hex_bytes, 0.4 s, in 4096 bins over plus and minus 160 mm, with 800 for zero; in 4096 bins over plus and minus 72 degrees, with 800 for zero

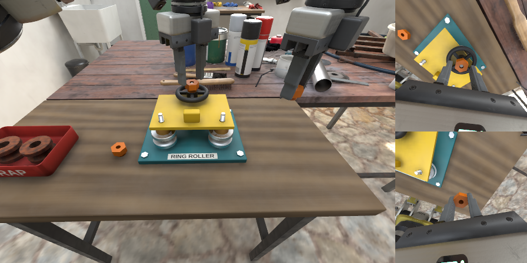R 177 146 272, 0 100 0, 79 0 61, 29. L -15 161 358, 0 100 0, 78 0 63, 41. Base. Head 0 43. Camera 1100, 0 68 73, 100 0 0

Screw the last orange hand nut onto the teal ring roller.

9C25AC8038017FF71AFFF8305F27107FF8013BFA14800800800800800
